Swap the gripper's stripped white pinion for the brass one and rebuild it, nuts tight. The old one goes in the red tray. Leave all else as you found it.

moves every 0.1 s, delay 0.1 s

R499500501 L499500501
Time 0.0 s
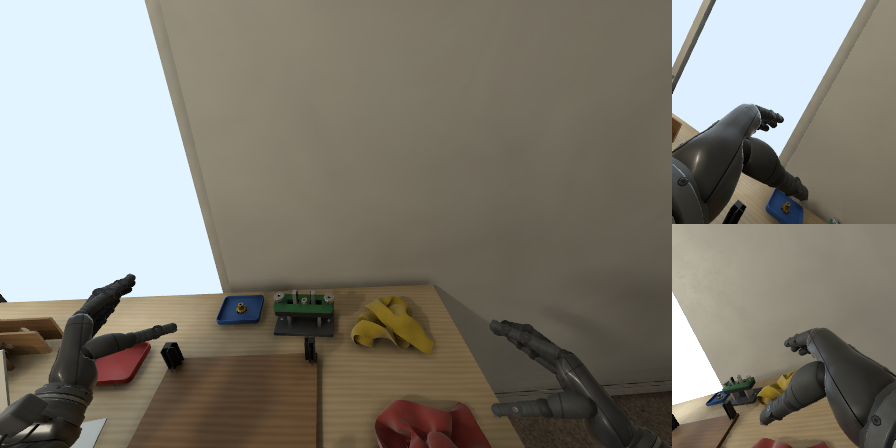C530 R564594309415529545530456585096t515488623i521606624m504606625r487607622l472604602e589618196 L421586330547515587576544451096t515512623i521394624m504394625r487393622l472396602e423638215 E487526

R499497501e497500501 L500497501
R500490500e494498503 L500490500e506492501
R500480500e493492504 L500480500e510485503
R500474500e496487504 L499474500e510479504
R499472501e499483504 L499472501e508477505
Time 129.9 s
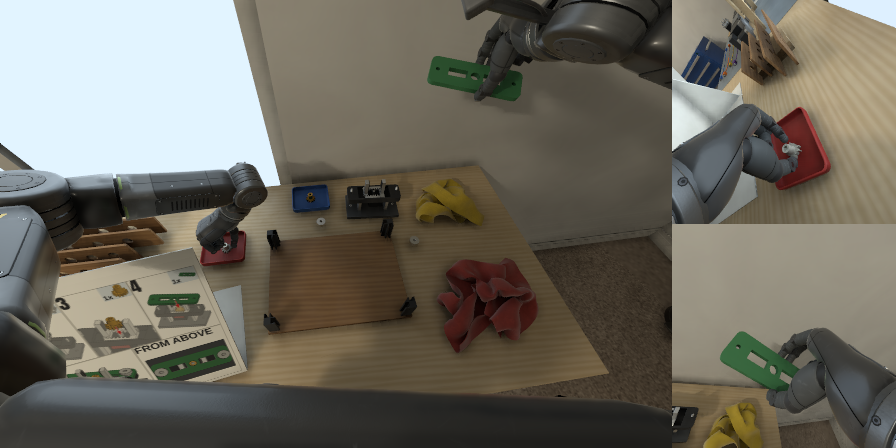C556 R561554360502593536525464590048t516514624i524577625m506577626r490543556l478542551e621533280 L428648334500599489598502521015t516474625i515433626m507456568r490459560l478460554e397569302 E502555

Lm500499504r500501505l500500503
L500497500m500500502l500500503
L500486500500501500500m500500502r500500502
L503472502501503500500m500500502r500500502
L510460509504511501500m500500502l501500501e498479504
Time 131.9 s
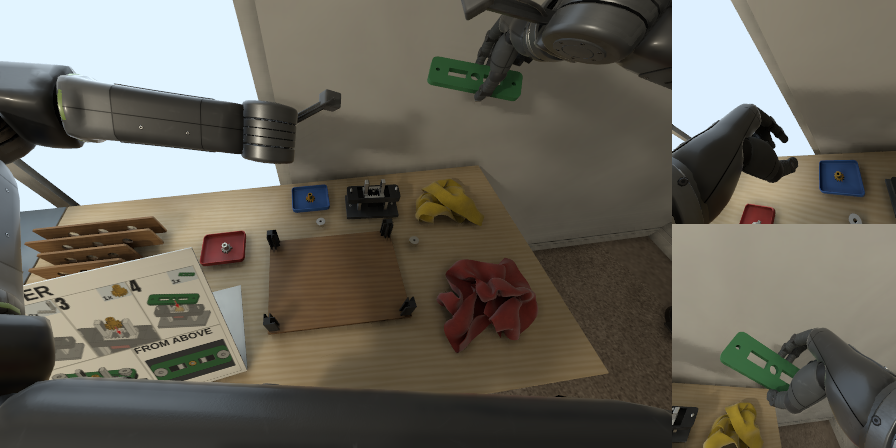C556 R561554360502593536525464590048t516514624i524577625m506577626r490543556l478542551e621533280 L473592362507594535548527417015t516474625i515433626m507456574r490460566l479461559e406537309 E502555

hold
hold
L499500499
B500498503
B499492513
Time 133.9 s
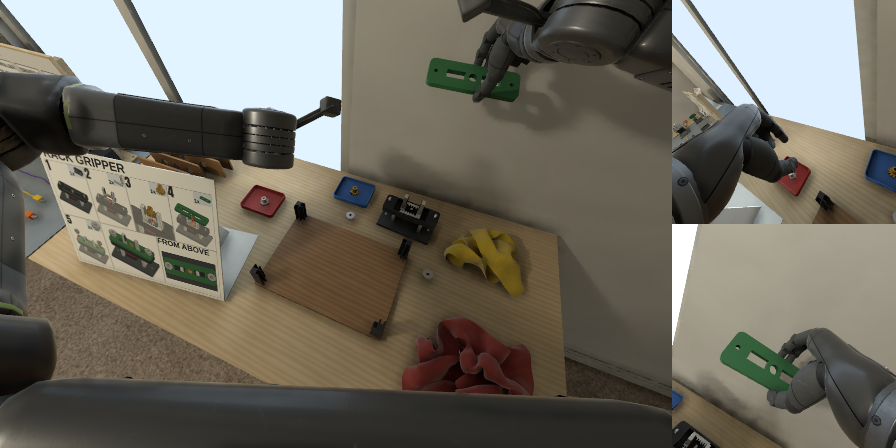C556 R561555360502593536525464590048t516514624i524577625m506577626r490543556l478542551e620533281 L472592363507593536548528417015t516474625i515433626m507456574r490460566l479461559e404538309 E502555

hold
hold
hold
hold
hold
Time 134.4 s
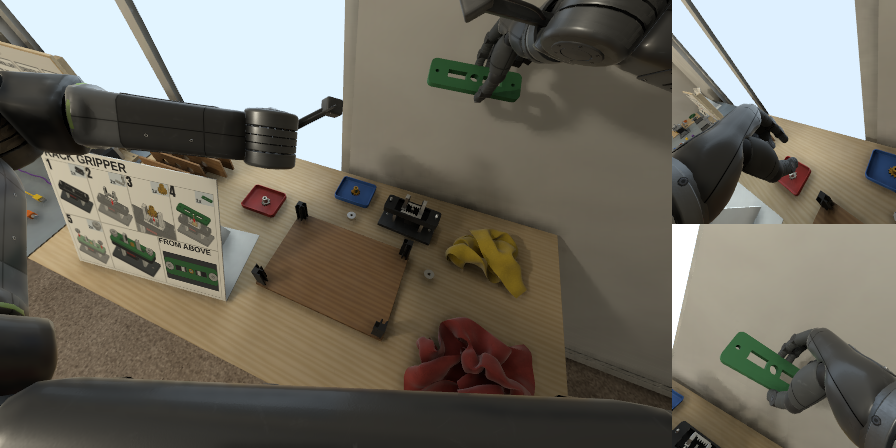C556 R561555360502593536525464590048t516514624i524577625m506577626r490543556l478542551e621533280 L473592363507593536548528417015t516474625i515433626m507456574r490460566l479461559e405538309 E502555

hold
L500501500500501500500
L507508503501505501500
L516518507501509503500
L525528512502514505500
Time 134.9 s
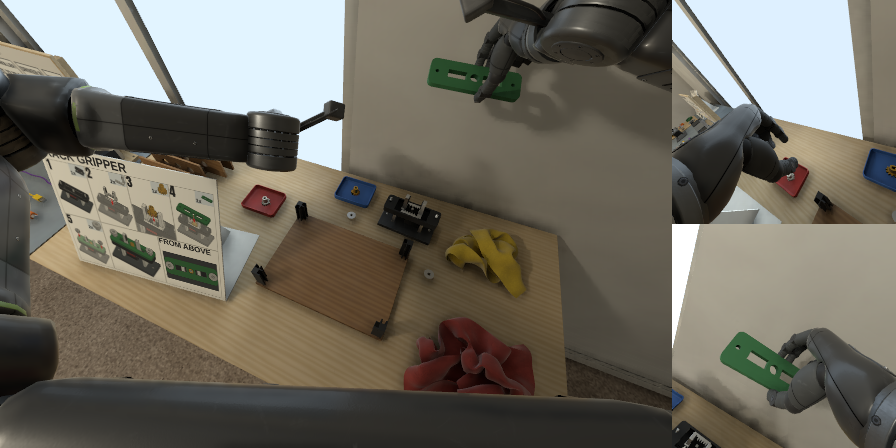C556 R561555360502593536525464590048t516514624i524577625m506577626r490543556l478542551e622533281 L476596364508593536542530414015t516474625i515433626m507456574r490460566l479461559e408540311 E502555

L531534516502518506500e521515511
L533537517501520507500e523515511
L533536517499520507500e524514510
L533537517496519509500e527514510
L534535518495519510500e532511510
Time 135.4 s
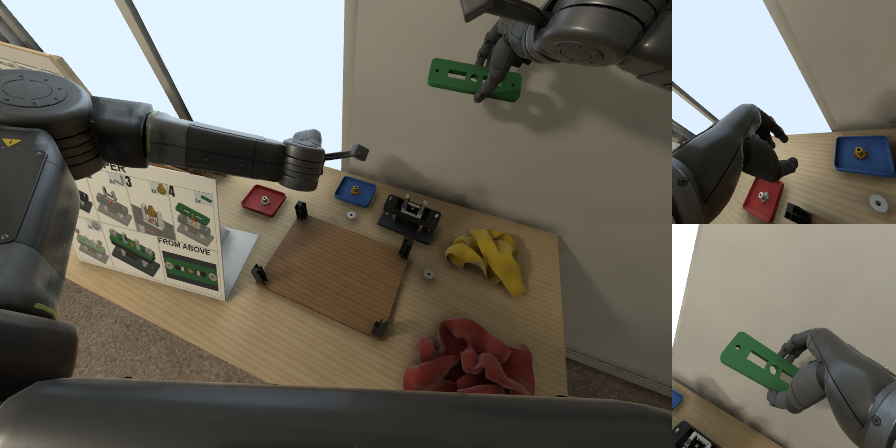C556 R561555360502593537525464590048t516514624i524577625m506577626r490543556l478542551e621533280 L493615373507594532508532405015t516474625i515433626m507456574r490460566l479461559e419548316 E502555

L534539518491520511500e538511510
L534537520489520511500e541509508
L534535520487519511500e545515506
L533534518486519511500e546523503
L526527514488515509500
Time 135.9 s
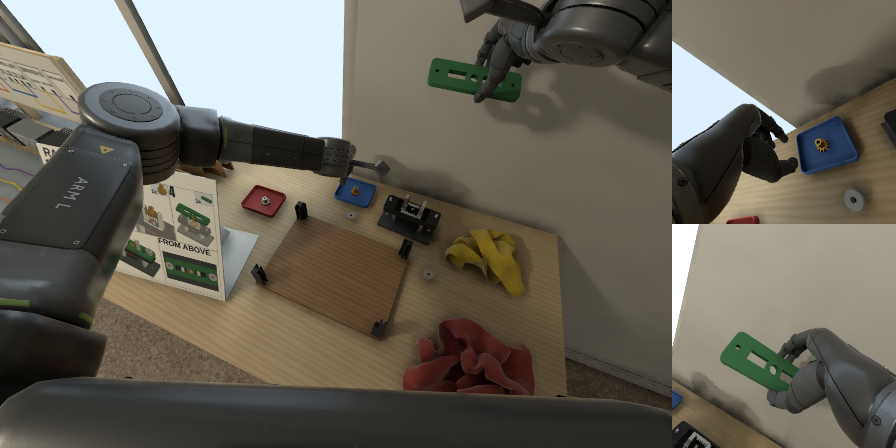C556 R561555360502593536525464590048t516514624i524577625m506577626r490543556l478542551e621533280 L509634382494599512471509405015t516474625i515433626m507456574r490460566l479461559e441555320 E502555

L519518510492511506500
L510508505496506503500
L503502501
hold
hold
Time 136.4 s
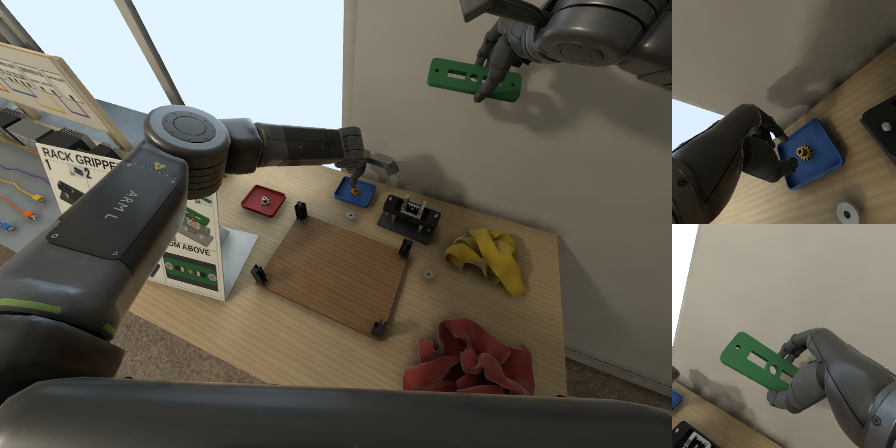C556 R561555360502593536525464590048t516514624i524577625m506577626r490543556l478542551e621533280 L514639385489599504461500408015t516474625i515433626m507456574r490460566l479461559e450559319 E502555

hold
hold
L500509499
L500519498
L500523498
L499517499
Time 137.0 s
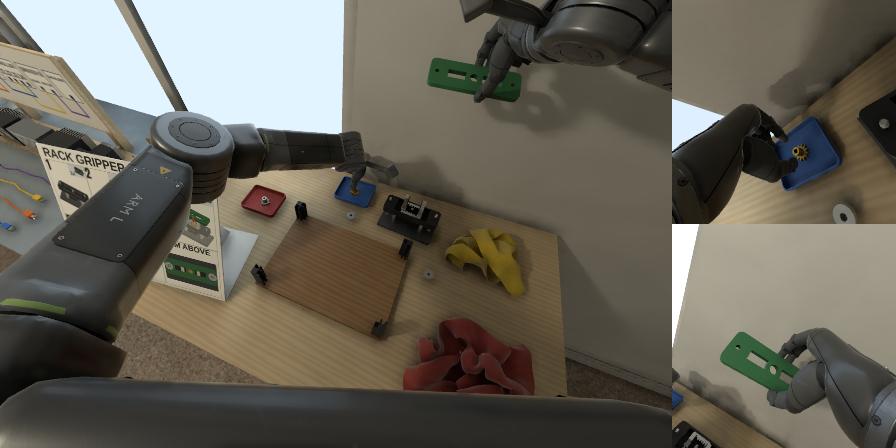C556 R561555360502593536525464590048t516514624i524577625m506577626r490543556l478542551e621533280 L515645385489599504461500408015t516474625i515433626m507456574r490460566l479461559e451564318 E502555

L500509499
L499503499
hold
Lt499496500i500504500
Lt499493500i500506500
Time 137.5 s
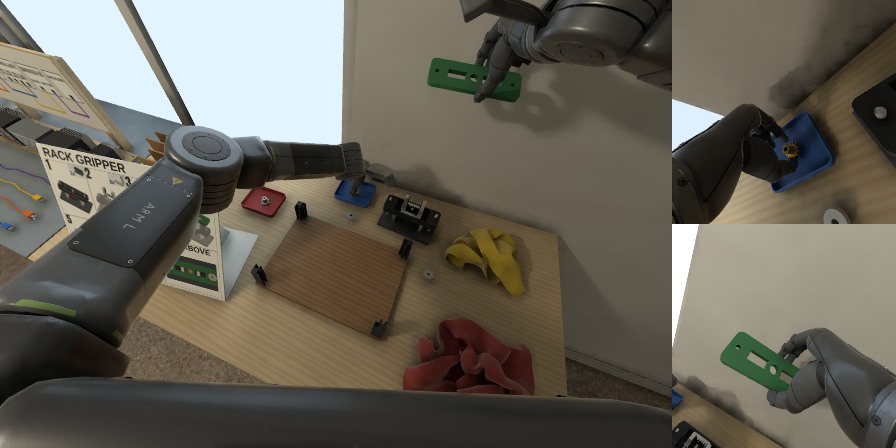C556 R561555360502593536525464590048t516514624i524577625m506577626r490543556l478542551e621533280 L515649385489599505461500408014t515473625i515433626m507456574r490460566l479461559e452566318 E502555

Li500506500
Lt500494500i501506500
Lt500494500i501506500
Lt500494500i501506500
Lt500496498i500504498
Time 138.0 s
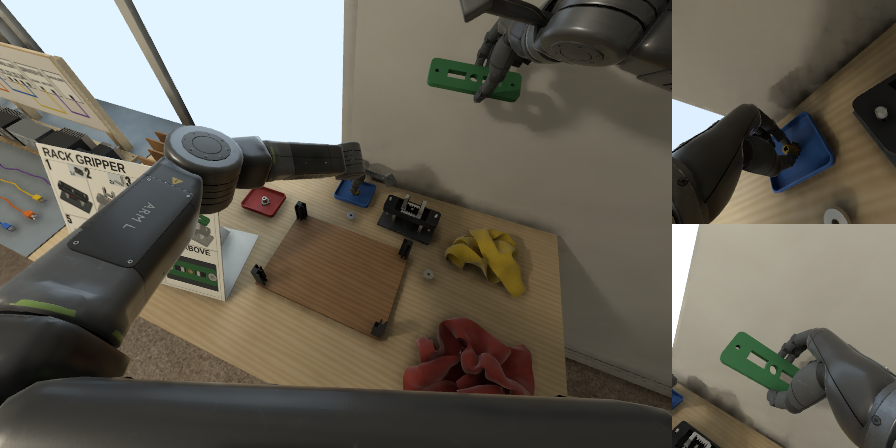C556 R561555360502593536525464590048t516514624i524577625m506577626r490543556l478542551e621533280 L515648385489599505461500408003t515466626i516440627m507456574r490460566l479461559e452566318 E502555

Lt501492497i501508497m500500498r500500498l500500499
Lt502488495i502512495m500500497r500500497l500500497
hold
L499497499t501488496i502512496m500500497r500500497
L499489499i502512496m500500497r500500497l501499498
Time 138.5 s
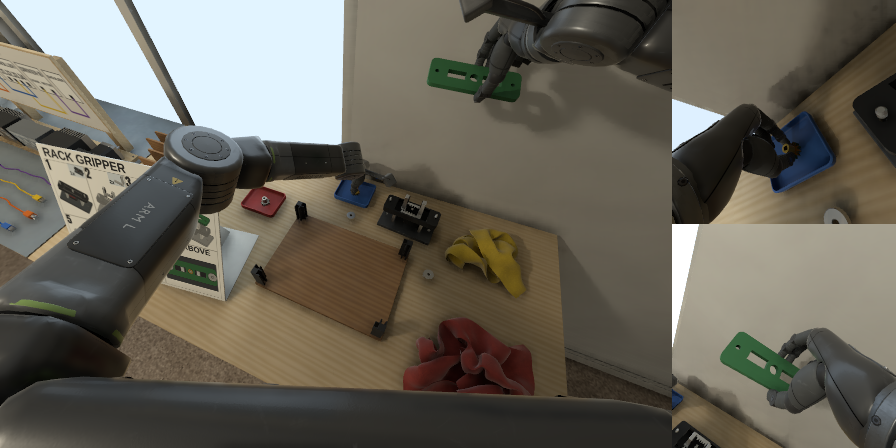C556 R561555360502593536525464590048t516514624i524577625m506577626r490543556l478542551e621533280 L515648385489599505461500408002t515465624i516441625m507456571r490460563l479461556e452566318 E502555

L499481499m500500497l501499498
L499477499m500500497r500500497l501499498e496484503
L500480498m500500497l500500498e497485502
L499486499m500500497r500499497l500500498
hold
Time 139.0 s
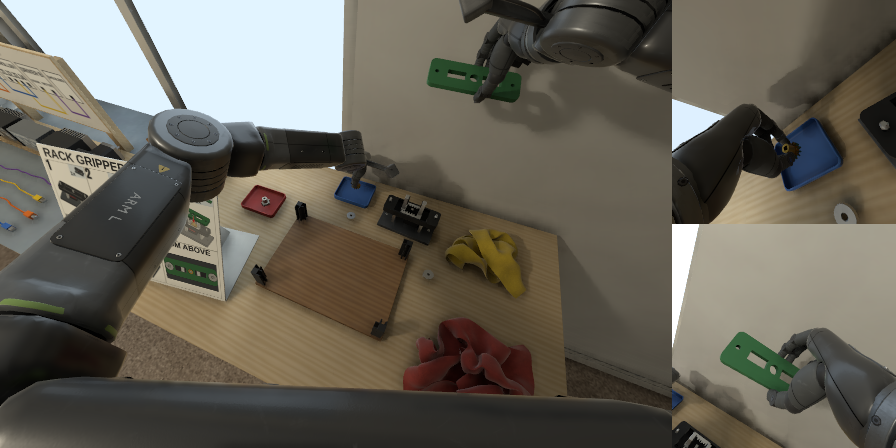C556 R561555360502593536525464590048t516514624i524577625m506577626r490543556l478542551e621533280 L515640385489599505461500408002t515465624i516441626m507456566r490460559l479460553e450560319 E502555

Lm500500497r500499498l500499498
hold
Lm500499498r499499498
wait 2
Lt502488497r500498499l500499499
L499499498
hold
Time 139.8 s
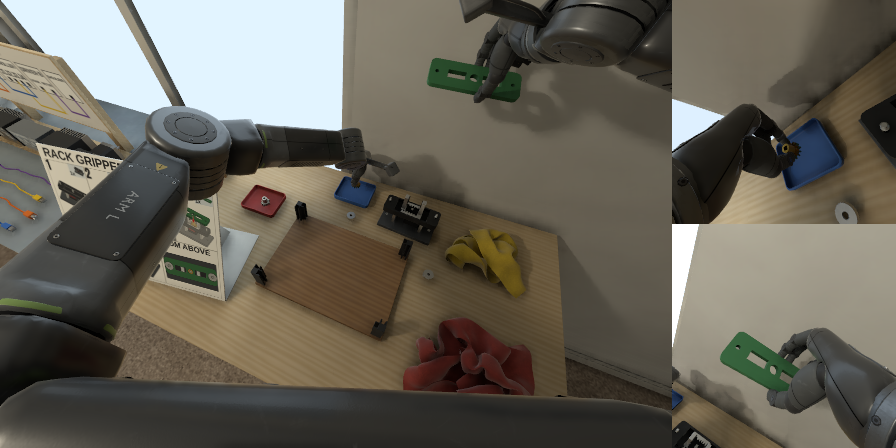C556 R561555360502593536525464590048t516514624i524577625m506577626r490543556l478542551e621533280 L515640385489599505461500408002t515465624i516441626m507455563r490457556l478458551e450560319 E502555

hold
hold
L505488493503501498500
L512476487506501495500
L519464481510501493500
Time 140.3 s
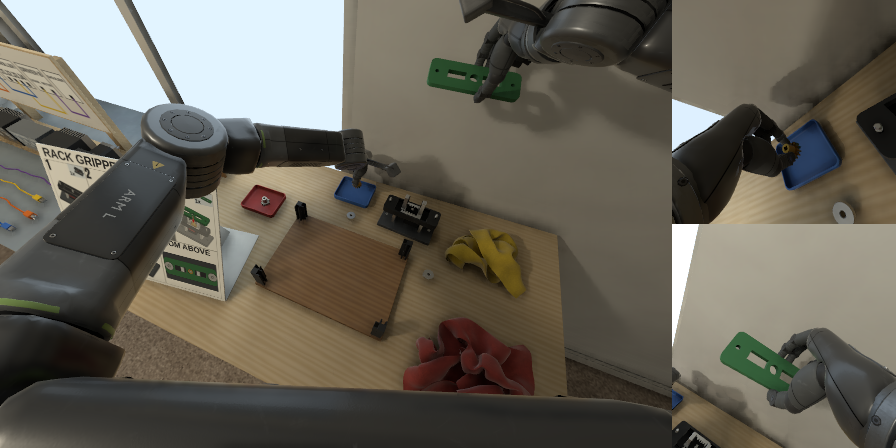C556 R561555360502593536525464590048t516514624i524577625m506577626r490543556l478542551e621533280 L517636382492599509460505408002t515465625i516441626m507455563r490457556l478458550e448557319 E502555

L522459476512501493500
L527458473512502493500e497481501
L530463471510502494500e504484500
L536475469502502498500e520487499
L541486467494501503500e533498498
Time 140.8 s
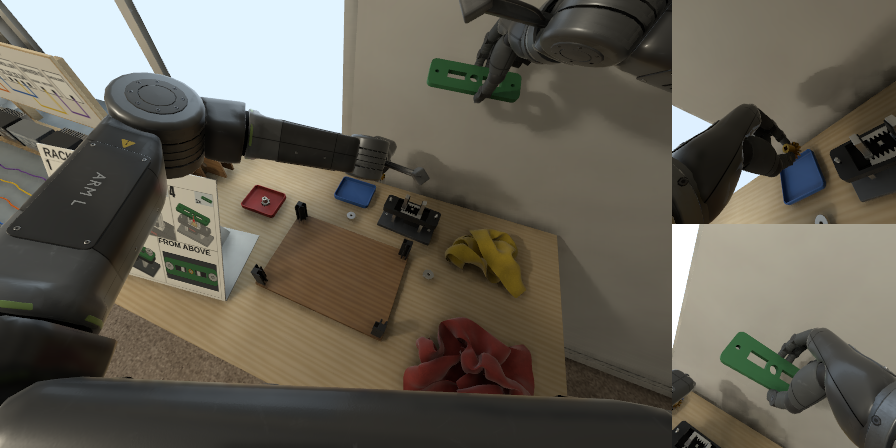C556 R561555360502593536525464590048t516514624i524577625m506577626r490543556l478542551e621534281 L532618370503597524459523412002t515465625i516441626m507455563r490457556l478458550e448549320 E502555

L543494467490501507500e540514496
L540499468490502507500e537525494
L530503475491502506500e531526493
L517507485494501504500e521523493
L507506492497500502500
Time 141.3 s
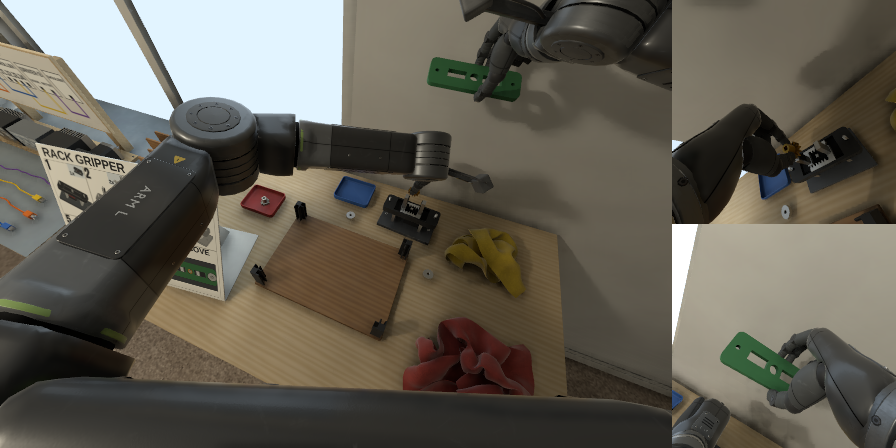C556 R561555360502593536525464590048t516514624i524577625m506577626r490543556l478542551e620533281 L549619356492599509456505410002t515465625i516441626m507455563r490457556l478458550e463558317 E502555

hold
hold
hold
hold
L500502500500501500500
L500505500500502499500e500511499
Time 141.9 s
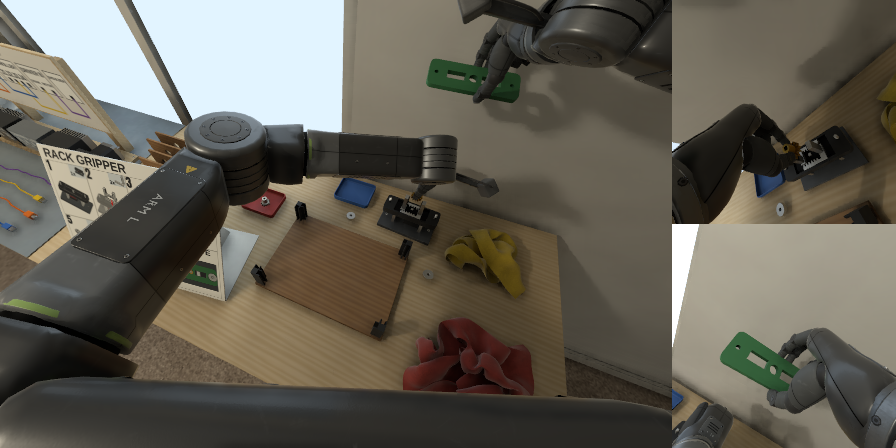C556 R561555360502593536525464590048t516514624i524577625m506577626r490543556l478542551e621533281 L550620356492599509456504410002t515465625i516441626m507455563r490457556l478458550e465560317 E502555

L499508499e498517498
L499510499e500517497
L499514499e502518496
L499517499e503521495
L499517499e502522494
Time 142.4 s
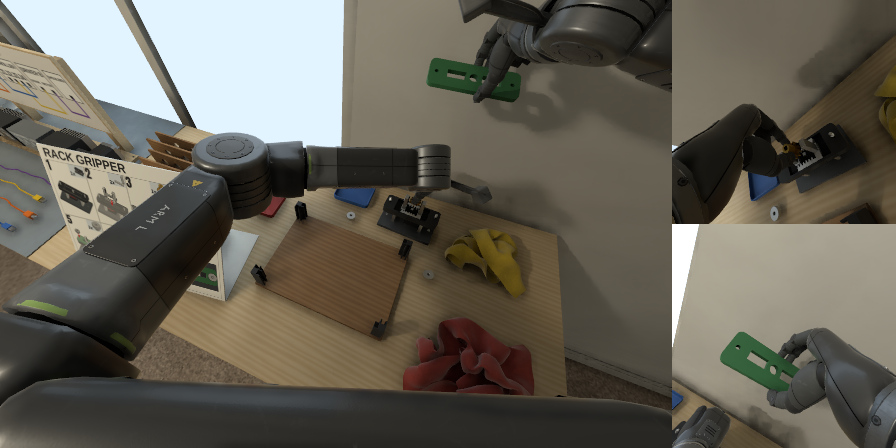C556 R561555360502593536525464590048t516514624i524577625m506577626r490543556l478542551e621533281 L550627356493599508455504411002t515465625i516441626m507455563r490457556l478458550e464568315 E502555

L499513499e503517495
L499508499e502509497
Le501505498
hold
hold
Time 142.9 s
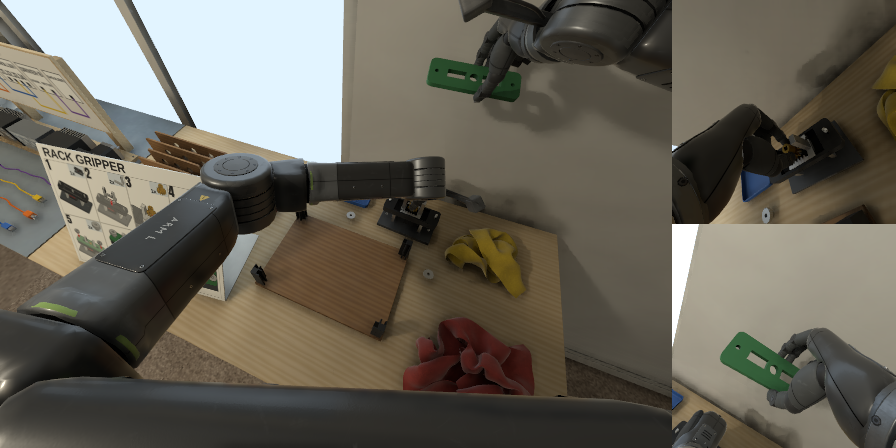C556 R561555360502593536525464590048t516514624i524577625m506577626r490543556l478542551e621533281 L550631356493599508455504411002t515465625i516441626m507455563r490457556l478458550e465573314 E502555

hold
L499499499500500501500
L499500499
L499501499
L498502499
L498502499
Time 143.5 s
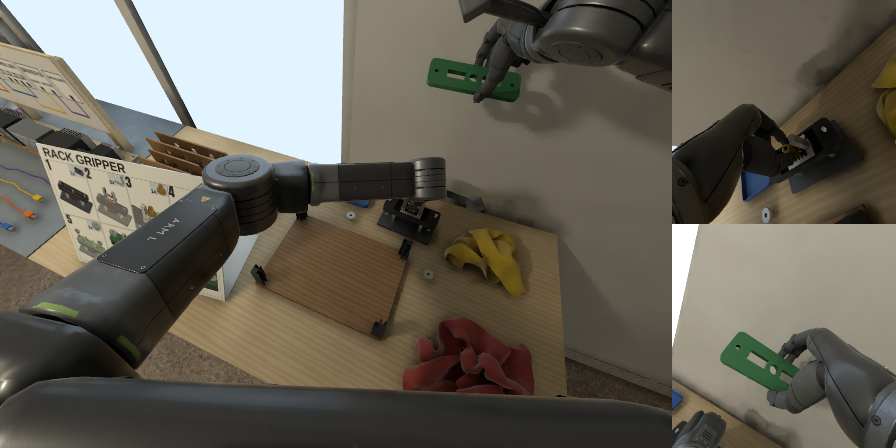C556 R561555360502593536525464590048t516514624i524577625m506577626r490543556l478542551e621533281 L550631356492599508455504411002t515465625i516441626m507455563r490457556l478458550e465574313 E502555

hold
L499499499
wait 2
L499501499500501500500
L499503499
hold
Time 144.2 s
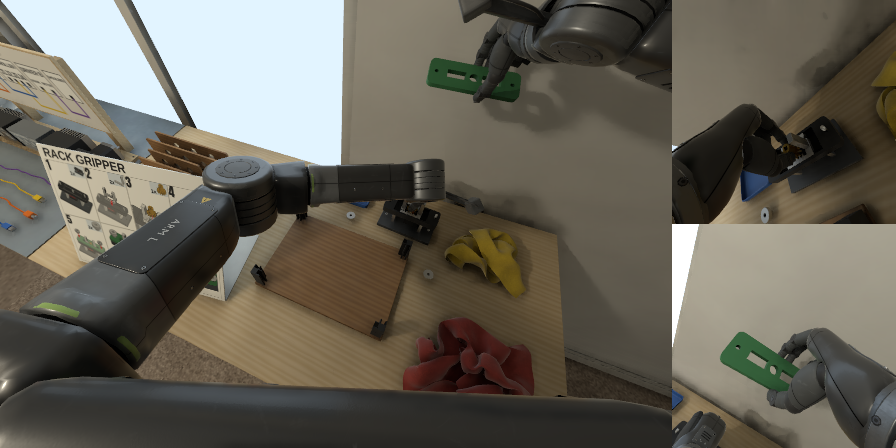C556 R561555360502593536525464590048t516514624i524577625m506577626r490543556l478542551e621533281 L550632356492599508454504411002t515465625i516441626m507455563r490457556l478458550e465574313 E502555

L499500499
hold
hold
L499500499
L499501499
L499502499
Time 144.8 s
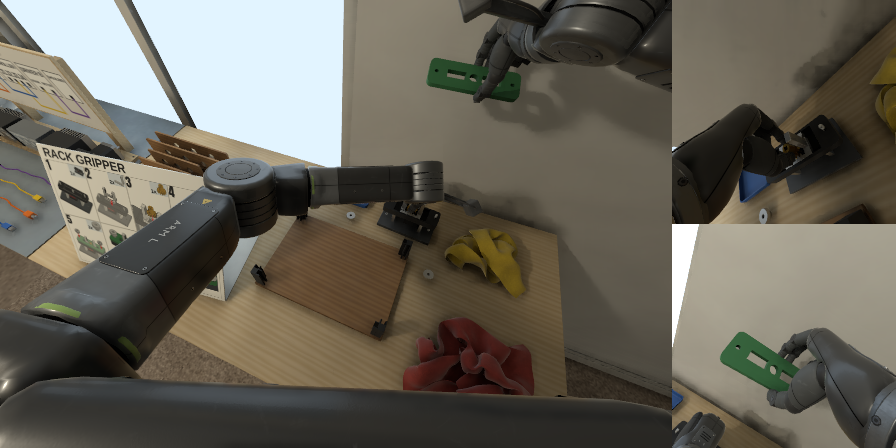C556 R561555360502593536525464590048t516514624i524577625m506577626r490543556l478542551e621533281 L550634356492599508454504411002t515465625i516441626m507455563r490457556l478458550e465575313 E502555

L499502499
hold
hold
Lt501491497i502509497
Lt500497499i500503499
